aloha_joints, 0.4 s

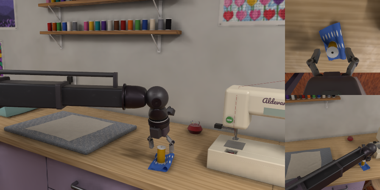R joints 64 188 172 14 -84 -67, 467 -754 911, 26 1 -96, 4 -100 0, 62. Torso joints 600. Camera -288 -1107 1264, 85 49 -20, 50 -87 2
[1.119, 0.188, 0.172, 0.243, -1.463, -1.169, 0.89, 0.600]

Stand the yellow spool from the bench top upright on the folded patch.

[1.122, 0.187, 0.171, 0.255, -1.459, -1.173, 0.89, 0.648]
